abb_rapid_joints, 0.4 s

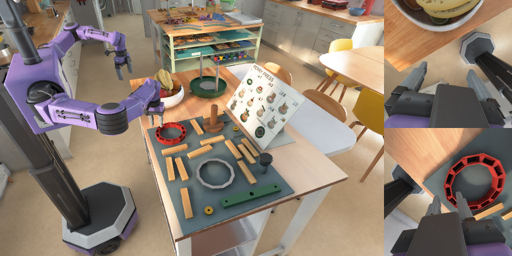R joints 96 53 74 109 -63 -94 27, 476 -208 977, 0 0 -100, 84 -55 0, 38. L joints 110 59 76 118 -45 -107 43, 441 215 1081, 0 0 -100, -74 -67 0, 94. Torso joints 826. Base. Camera 242 -1081 1674, 35 69 -64, 89 -46 -1
T_ROB_R: MoveAbsJ [95.7,53.4,74.4,109.4,-62.5,-93.6,26.9], vmax, fine, tool0;
T_ROB_R: g_MoveTo 37.7;
T_ROB_L: MoveAbsJ [110.4,59.0,75.8,117.6,-45.1,-107.3,43.4], vmax, fine, tool0;
T_ROB_L: g_MoveTo 94.0;
Set_torso [825.6];
Set_base [0.0,0.0,0.0];

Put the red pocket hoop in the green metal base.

T_ROB_R: MoveAbsJ [94.2,53.5,73.8,109.0,-64.7,-91.7,26.0], vmax, fine, tool0;
